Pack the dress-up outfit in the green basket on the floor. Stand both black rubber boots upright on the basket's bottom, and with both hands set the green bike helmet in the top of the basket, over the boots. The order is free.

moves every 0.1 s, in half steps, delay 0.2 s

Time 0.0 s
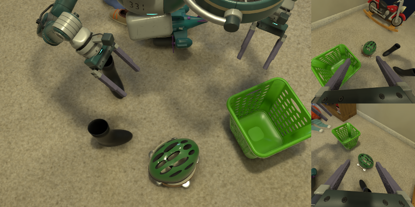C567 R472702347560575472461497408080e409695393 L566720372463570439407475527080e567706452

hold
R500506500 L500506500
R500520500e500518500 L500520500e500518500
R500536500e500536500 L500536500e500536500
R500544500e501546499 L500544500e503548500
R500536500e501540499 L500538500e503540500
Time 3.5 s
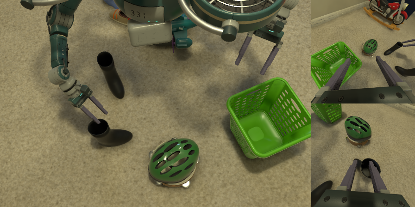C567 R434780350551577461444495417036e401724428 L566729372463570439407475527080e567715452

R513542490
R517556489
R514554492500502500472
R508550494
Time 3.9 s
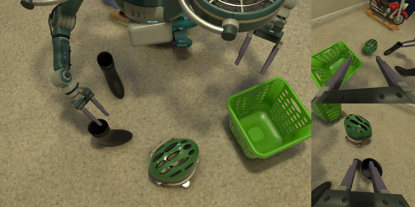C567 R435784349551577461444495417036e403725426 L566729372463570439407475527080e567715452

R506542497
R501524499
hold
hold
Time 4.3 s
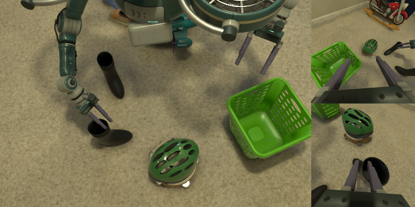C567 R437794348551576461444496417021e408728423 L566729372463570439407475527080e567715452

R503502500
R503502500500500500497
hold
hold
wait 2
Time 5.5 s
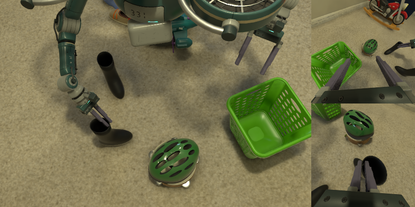C567 R439790348552577462446495416009e406727424 L566729372463570439407475527080e568715452

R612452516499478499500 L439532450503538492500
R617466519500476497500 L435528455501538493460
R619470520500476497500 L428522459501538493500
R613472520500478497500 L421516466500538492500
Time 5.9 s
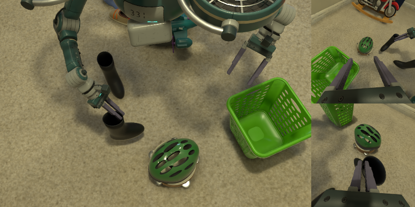C567 R456778351556577470458495409008e408727422 L556735365454573449414477546061e574716444

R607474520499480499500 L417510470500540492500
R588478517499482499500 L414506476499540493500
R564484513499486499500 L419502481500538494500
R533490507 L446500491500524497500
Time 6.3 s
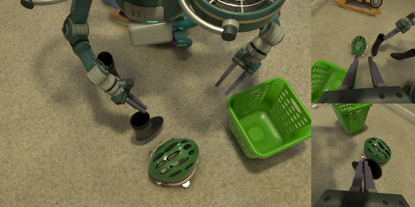C567 R479772355560577479472495404004e416729416 L541738358446576463428481567030e582715430

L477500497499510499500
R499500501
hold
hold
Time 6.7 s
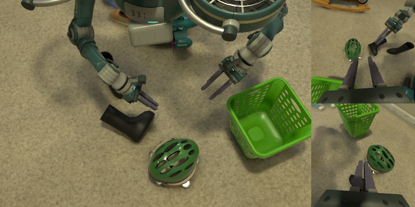C567 R487770356562577482478495403004e419730414 L531739355443578473440483578030e586712419

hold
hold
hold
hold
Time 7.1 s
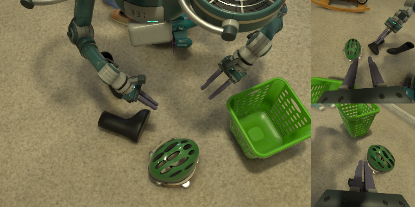C567 R487770357562576482478495403004e419730414 L530739355443577472440484578030e586712419

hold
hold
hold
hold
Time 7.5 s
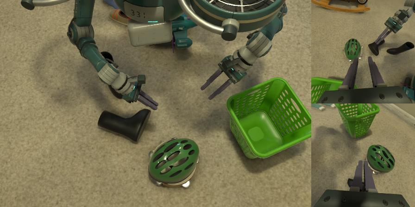C567 R487770357562576482478495403004e419730414 L530739355443577472440484578030e586712419

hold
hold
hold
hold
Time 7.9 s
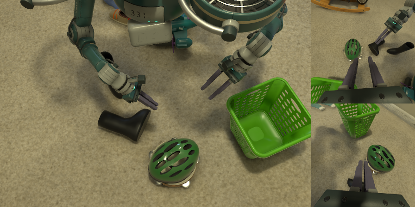C567 R487770357562576482478495403004e419730414 L530739355443577472440484578030e586712419

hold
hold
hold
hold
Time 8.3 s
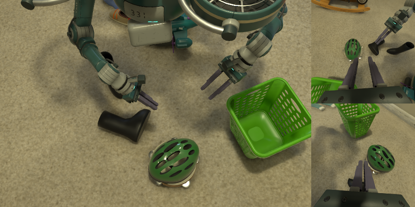C567 R487770357562576482478495403004e419730414 L530739355443577472440484578030e586712419

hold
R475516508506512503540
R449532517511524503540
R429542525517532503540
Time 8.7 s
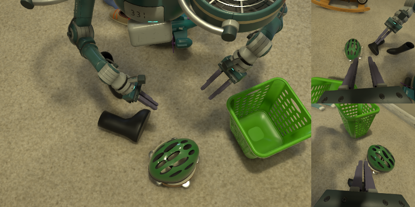C567 R487770357562576482478495403004e419730414 L530739355443577472440484578030e586712419

R424544525517534503538
R419544527520536503500
R421542525518536501500
R421540528520536500500
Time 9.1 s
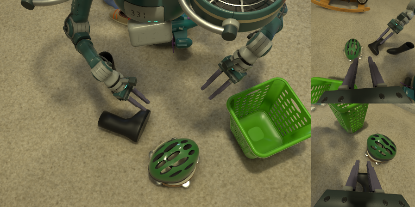C567 R475777360557580478460503408026e414731422 L530739355443577472440483578030e586712419

R421540528518536499500
R418540528518536499500
R418540528518536496500
R419542527518536496500e484492538
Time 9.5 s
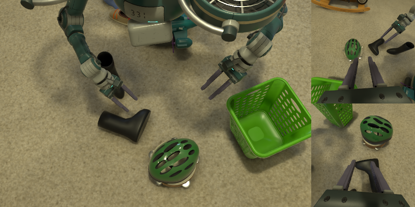C567 R462784365551582476442513420046e408729431 L531739355443577472440484578030e586712419

R419544527517536494500e489492534
R422548527517534494500e491494528
R424550525517534492500
R424556525517536492500
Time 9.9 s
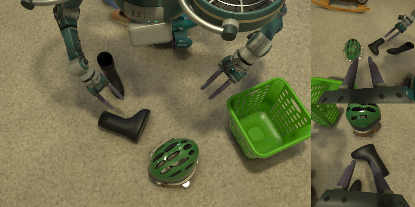C567 R443793371547584474423525442046e404727439 L530739355443577472440483578030e586712419

R426558522516536490500
R435566520514536489500
R441572514514534489500
R459570507511530489500
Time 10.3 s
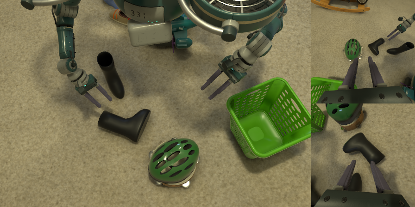C567 R429804376546584472414536464046e403727442 L530739355443577472440484578030e586712419

R479560501510524490500
R494538500506516494500
R497516500503506500500
hold
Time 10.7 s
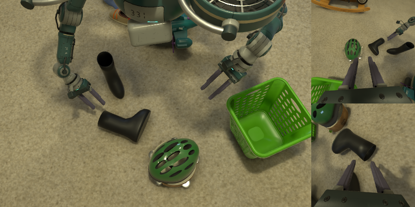C567 R420816378548582469412546486046e408730434 L530739355443577472440484578030e586712419

R497502503
hold
R501500499504500501500
R506500494513500501500
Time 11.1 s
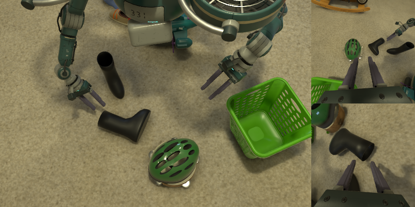C567 R420819378547582469412546489046e409731433 L530739355443577472440484578030e586712419

R513506490514500500500
R521514487
R528520486503500500500
R530522487
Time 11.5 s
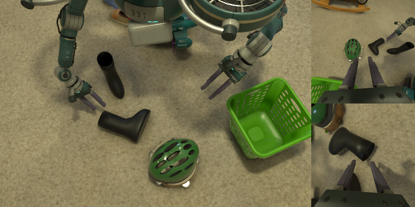C567 R421819377547584474412546491046e409730430 L530739355443577472440484578030e586712419

R530522487
R527522487
R521518487
R513510493
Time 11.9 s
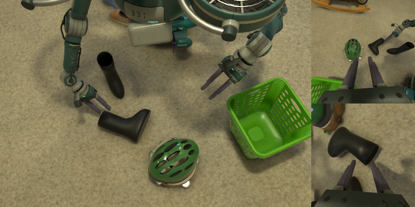C567 R426823374547585475412546492046e414731424 L531739355443577472440484578030e586712419

hold
hold
R497500503500500500496
hold
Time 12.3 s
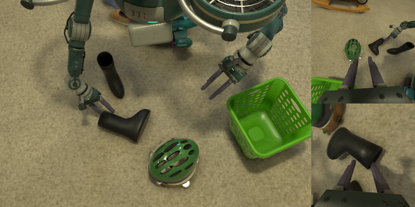C567 R430825373547585475412546492046e417731420 L531739355443577472440484578030e586712419

hold
R501500499
R501500499500500500496
R500500500500500500496
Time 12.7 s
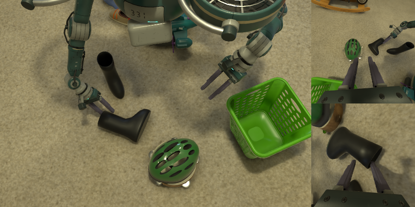C567 R429825373547585475412546492044e417731420 L530739355443577472440484578030e586712419

R500500500500500500496
R500500500500500500496
R500500500500500500496
R500500500500500500496
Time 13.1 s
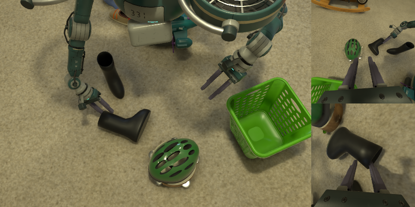C567 R429825373547585475412546492036e417731420 L530739355443577472440484578030e586712419

R500500500500500500496
hold
R500500497500502500496
hold
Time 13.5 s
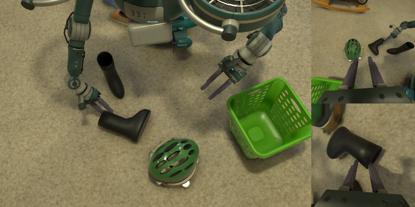C567 R429825373547585475412546492031e417731420 L530739355443577472440484578030e586712419

R500502497500502503506
hold
hold
R500504497500502500506
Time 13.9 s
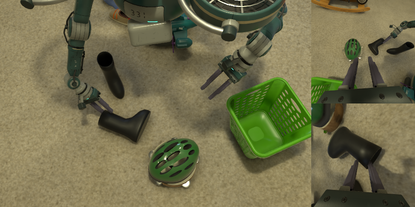C567 R429825373547584475412547492029e416731420 L530739355443577472440483578030e586712419

hold
hold
R500502494500500503506
R500500494499500504500
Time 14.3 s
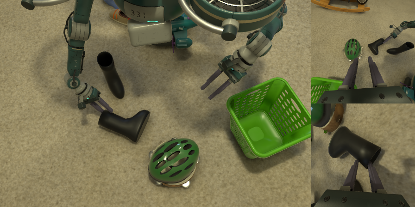C567 R429825373548584475412547492028e417731420 L530739355443577472440483578030e586712419

R501486496496492507500
R503470497493484510500
R504456499494476508506
R504450501499474507506
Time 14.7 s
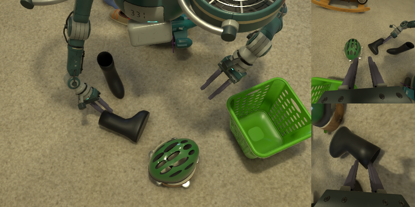C567 R429824373547584475412547491028e416732422 L530739355443577472440483578030e586712419

R504448501506474506506
R506450500508474506506
R504468499506484503506
R504488499503492500506
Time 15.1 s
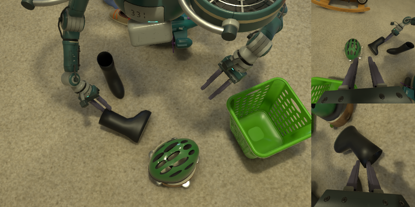C567 R430815373545587482412540474019e409730429 L530739355443577472440483578030e586712419

R501500501501500499506
R501500501500500500506
R501500501500500500506
R501500499500500500506
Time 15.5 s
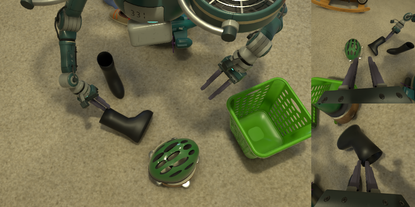C567 R431811373545588488414540469012e407729427 L530739355443577472440484578030e586712419

R501500499500500500506
hold
R501502499500500500506
hold
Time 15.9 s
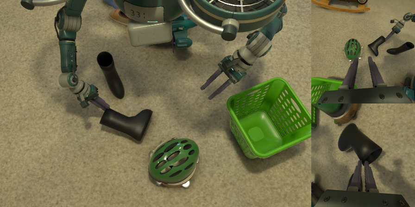C567 R430811373545588488414540469008e407729427 L530739355443577472440484578030e586712419

hold
R503482500506490503500
R506464500510482504500
R503456500514476506500
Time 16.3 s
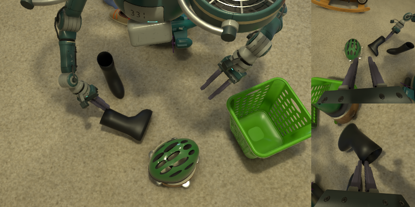C567 R430811373545588488414540469008e407729427 L530739355443577472440483578030e586712419

R500458503517476506506
R497460503520478506500
R499462504521480507506
R500466503520484511500
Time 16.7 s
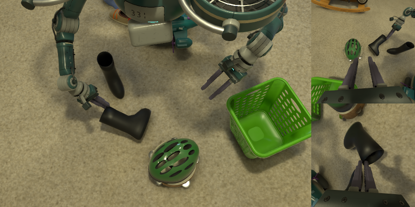C567 R431804373543590501417540461006e405726423 L531739355443577472440484578030e586712419

R500470503518488516506
R497474503517492520500
R494478503516496524506
R493484501513500527500
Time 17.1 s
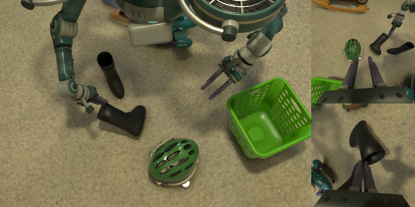C567 R431797374536592518419540458004e406723415 L531739355443577472440484578030e586712419

R494486503510500527500
R494488503510500527500
R494490503513500527500
R493492501513500527500
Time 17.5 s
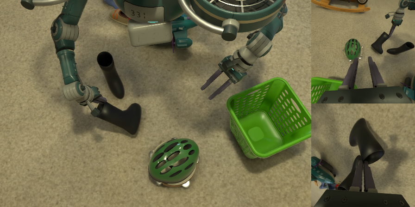C567 R430793374520594527413530460004e408722411 L530739355443577472440484578030e586712419

R493494501511498528500
R494498503510498527500
R494500503511500528500
R494502503510500527500
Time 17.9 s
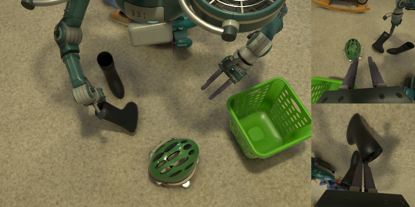C567 R429792374503594534409517461004e412721405 L531739355443577472440484578030e586712419

R494502503511500525500
R494504503510500524500
R494504503510500521500
R497504503504498513500
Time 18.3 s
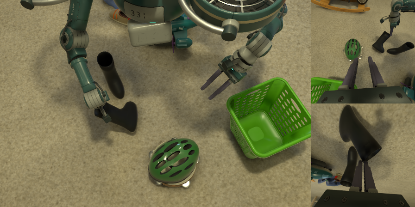C567 R428792375486590541408503462005e418720400 L530739355443577472440484578030e586712419

hold
R500502503499500501500
hold
R501502501
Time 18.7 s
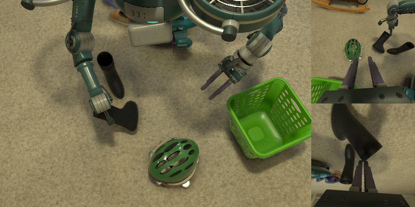C567 R427792375477587544408495461005e423720397 L530739355443577472440484578030e586712419

R510498499
R523492497497500497500
R534486494494500497500e497496497
R538486496494500497500e494492494
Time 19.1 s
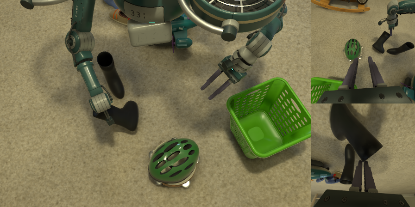C567 R427792375477587544408495462005e424720397 L530739355443577472440484578030e586712419

R540486494494500497500e499492493
R540488494494500497500
R540490494494500497500
R540490494494500497500
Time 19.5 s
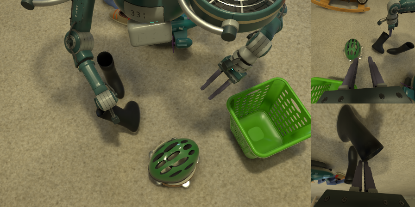C567 R434789374478588541408495462004e423719396 L530739355443577472440484578030e586712419

R540492494494500497500e509494492
R540494494494500497500e510492490
R538496493494500497506
R540496494494500497500
